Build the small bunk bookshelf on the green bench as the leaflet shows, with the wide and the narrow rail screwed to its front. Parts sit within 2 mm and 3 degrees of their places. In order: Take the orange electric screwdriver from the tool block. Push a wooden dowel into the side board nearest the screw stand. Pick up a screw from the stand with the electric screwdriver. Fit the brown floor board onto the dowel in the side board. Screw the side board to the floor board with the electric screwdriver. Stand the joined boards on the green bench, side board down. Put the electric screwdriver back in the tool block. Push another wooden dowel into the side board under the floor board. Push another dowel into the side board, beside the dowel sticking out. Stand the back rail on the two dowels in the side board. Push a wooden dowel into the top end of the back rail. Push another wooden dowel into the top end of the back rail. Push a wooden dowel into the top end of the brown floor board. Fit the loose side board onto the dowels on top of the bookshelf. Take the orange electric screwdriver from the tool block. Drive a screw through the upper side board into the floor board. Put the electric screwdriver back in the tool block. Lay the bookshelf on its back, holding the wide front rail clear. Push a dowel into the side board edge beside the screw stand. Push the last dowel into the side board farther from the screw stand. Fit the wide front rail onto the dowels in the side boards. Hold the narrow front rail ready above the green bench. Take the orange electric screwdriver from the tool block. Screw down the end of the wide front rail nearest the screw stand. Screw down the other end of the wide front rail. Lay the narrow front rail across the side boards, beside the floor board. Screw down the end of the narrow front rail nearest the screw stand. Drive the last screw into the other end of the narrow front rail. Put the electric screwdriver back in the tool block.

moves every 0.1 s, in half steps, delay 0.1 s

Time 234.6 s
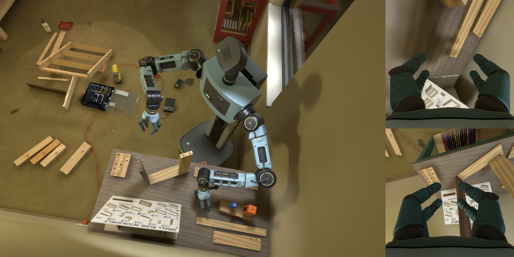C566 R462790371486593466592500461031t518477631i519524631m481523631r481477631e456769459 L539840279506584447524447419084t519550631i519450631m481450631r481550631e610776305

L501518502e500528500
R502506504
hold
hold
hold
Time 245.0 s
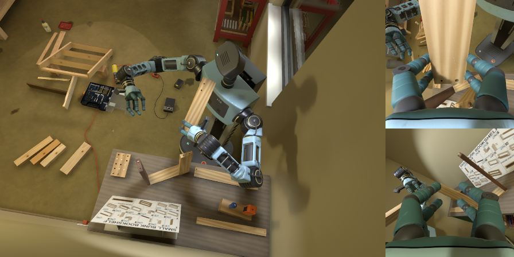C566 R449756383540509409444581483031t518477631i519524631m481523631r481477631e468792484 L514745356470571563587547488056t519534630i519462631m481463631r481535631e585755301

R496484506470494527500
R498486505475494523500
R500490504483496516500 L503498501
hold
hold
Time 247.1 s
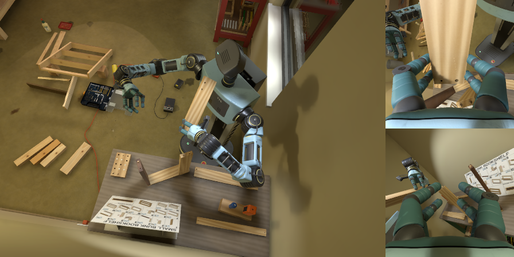C566 R449748383542500409433567468031t518477631i519524631m481523631r481477631e468790480 L514740355470571564588547488056t518534630i519462631m481463631r481535631e585749301

R503438501e497442497 L503436501e494442500
R503442501e499446498 L503442501e496446502
R503446501e499448498 L503446501e498448501
R503446501e499448498 L503448501e498450501
R503448501e499448498 L503448501e498450501
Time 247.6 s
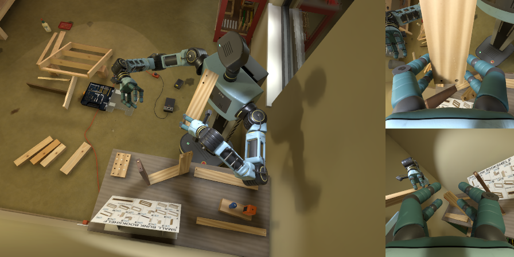C566 R449735383542500409433567468031t518477631i519524631m481523631r481477631e468778480 L514727355470571564588547488056t518534630i519462631m481463631r481535631e585737301

R503448503e499450498 L503448501e498450501
R503450503e499452498 L503448501e498450501
R503452503e499452498 L503450501e498452501
R503452501e501452497 L503452501e498454501
R503450501e501450497 L503450501e498452501
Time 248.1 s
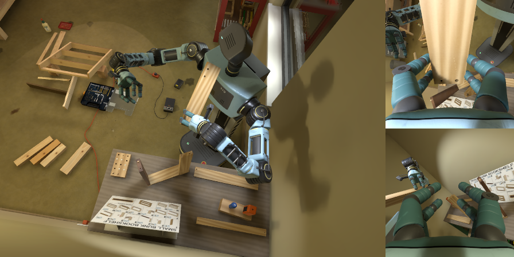C566 R449724383542500409433567468031t518477631i519524631m481523631r481477631e468767480 L514716355470571564588547488056t518534630i519462631m481463631r481535631e585726301

R503450501e501450497 L503450501e500450500
R503456501e502452499 L503456501e502452499
R503470501e504464498 L503470503e504466498
hold
hold
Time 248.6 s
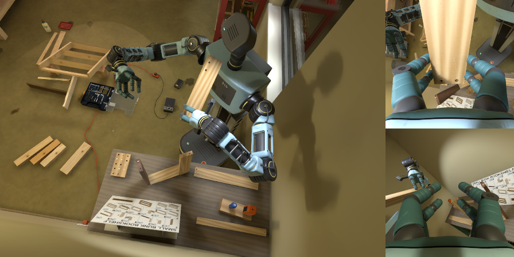C566 R449716383542500409433567468031t518477631i519524631m481523631r481477631e468758480 L514708356470571564588547489056t518534630i519462631m481463631r481535631e585717301

hold
hold
B501499502
B502495508
B505488519
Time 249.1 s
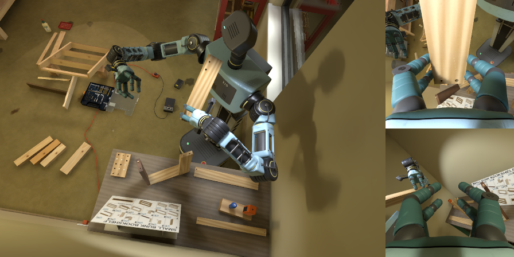C566 R449716382543500410433567468031t518477631i519524631m481523631r481477631e467758480 L514707355470571563588547489056t518534630i519462631m481463631r481535631e586717301

B509480531
B513474543
L493498505 B517468552
B520463561
B522459568
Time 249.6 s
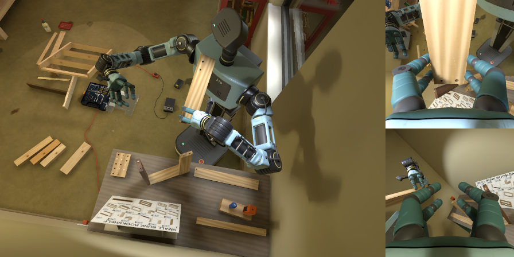C566 R442716369557500418439567457031t518477631i519524631m481523631r481477631e445758468 L511707353460571558588547504056t518534630i519462631m481463631r481535631e591717312

B523456573
B525453577
B526452579
B526452580
B525453578
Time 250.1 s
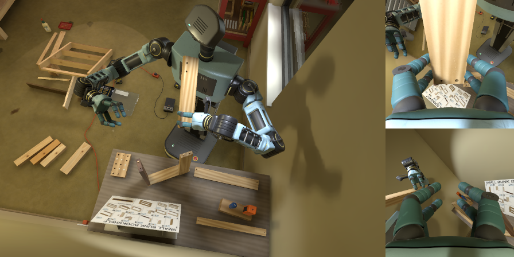C566 R437716342580500440456567440031t518477631i519524631m481523631r481477631e412758440 L508707348444571542583547531056t518534630i519462631m481463631r481535631e597717332

B524455575
B522458569
B520462563
B517467555
B514472546
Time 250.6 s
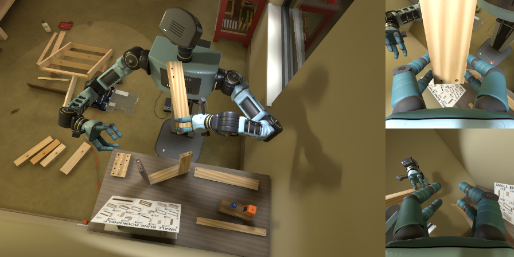C566 R439716323591499459470567432031t518477631i519524631m481523631r481477631e391758409 L506707344436571529574547548056t518534630i519462631m481463631r481535631e597717350

B511478535
B508485524
B504493512
hold
hold
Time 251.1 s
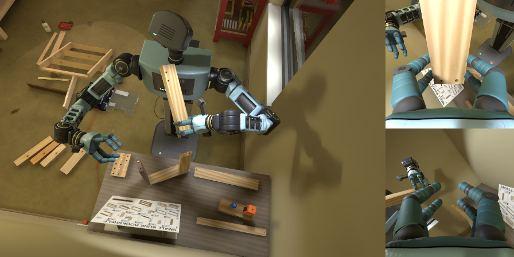C566 R441716315594500466475567430031t518477631i519524631m481523631r481477631e386758398 L506707342434571524570547554056t518534630i519462631m481463631r481535631e596717355

hold
hold
hold
hold
hold
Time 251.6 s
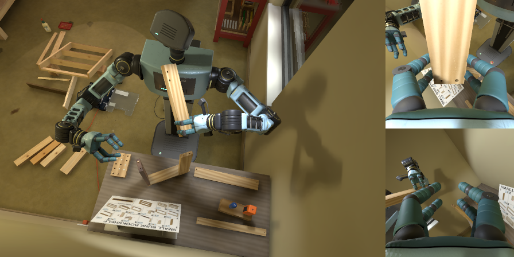C566 R441716316594500466475567430031t518477631i519524631m481523631r481477631e387758398 L507707342434571524570547554056t518534630i519462631m481463631r481535631e596717355

hold
hold
R481478501493502503500t500493500i500506500m500508501r500493501 L480492504507500508500
R457454500486502508500t500481500i500518500m500519501r500481501 L454486504512498514500
R434426507477504512500t500472500i500527500m500528500r500472500 L425480502520498522500
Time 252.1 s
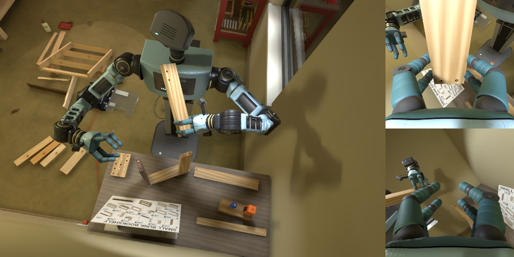C566 R437711316594501466473563427053t518464632i519534632m481534632r481466632e386756397 L502706343431567527567548556056t518534630i519462631m481463631r481535631e594718354

R427408523471504514500 L409476505524498527500
R436396545464506517500t500489499 L399472506527498530500
R454392566461504520500i500506499 L395472508530498531500
R474394586459504521500 L395470508531498533500e440518470
R489398595459504521500 L397472507531498533500e435522472
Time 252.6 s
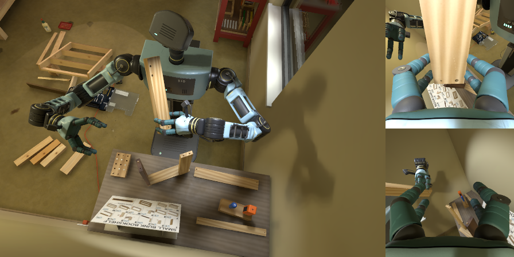C566 R425689327592504461463537415087t518448631i519552631m481551631r481448631e380746397 L480700343419544537557548567056t518534630i519462631m481462631r481535631e583721347

R500404601459502521500 L396472505531498533500e434526475
R507406603459502521500 L396472505531498533500
R512408603459500521500 L396472505531500533500
R515410600459500521500 L396472505531502533500
R517412595457500522500 L396472505532502530500
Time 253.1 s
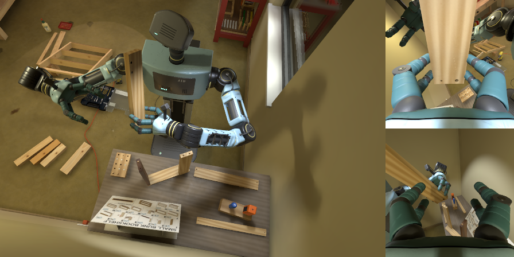C566 R426671346591507458458506409088t518448631i519552631m481552631r481448631e376737400 L459694344412519544548544576056t518534630i519462631m481462631r481535631e567727342

R520414591457500522500 L399472506531502528500
R519416585457500522500 L410474506528502525500
R516418578459500521500 L427478506522502523500e428522503
R514424566464498517500 L455486505515500516500
R513432553471498514500
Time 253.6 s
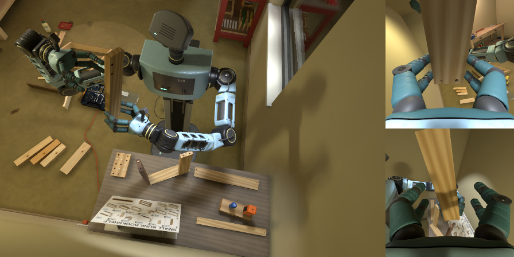C566 R429654363589508456459472413088t518448631i519552631m481552631r481448631e374724399 L440689345412495548543537582056t518534630i519462631m481462631r481535631e550732342

R512454534481498508500
R509476518
hold
hold
hold
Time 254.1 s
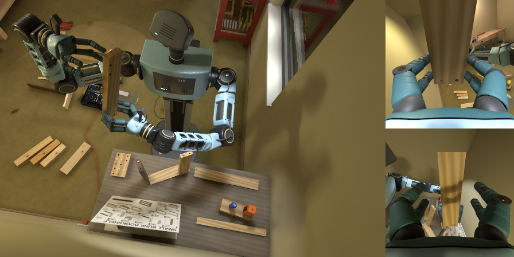C566 R430648367589508456461464415088t518448631i519552631m481552631r481448631e374719398 L439689345412493547542536583056t518534630i519462631m481462631r481535631e549733342

hold
hold
R506498504
R508498503 L508496503
R508498503
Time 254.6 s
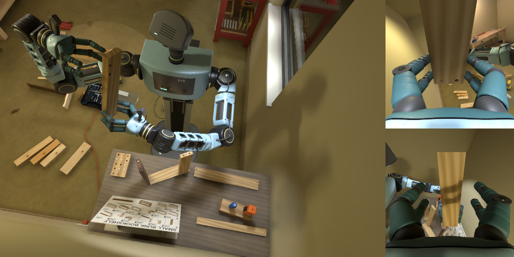C566 R430648367589508456461464415088t518448631i519552631m481552631r481448631e374719398 L440689345412493547542536583056t518534630i519462631m481462631r481535631e549733342

hold
L505498502
hold
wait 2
R523500493
R543502483
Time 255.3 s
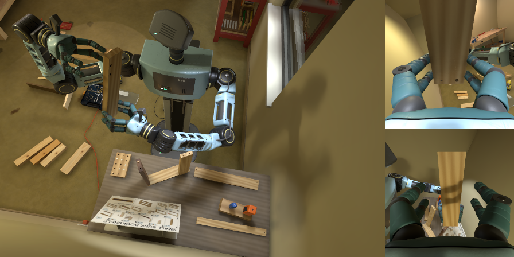C566 R431648367589508456461464415088t518448631i519552631m481552631r481448631e375719398 L440689345412493547542536583056t518534630i519462631m481462631r481535631e550733342

R557502475500502500500
R560502473
R553500476
R544500482
R537500485
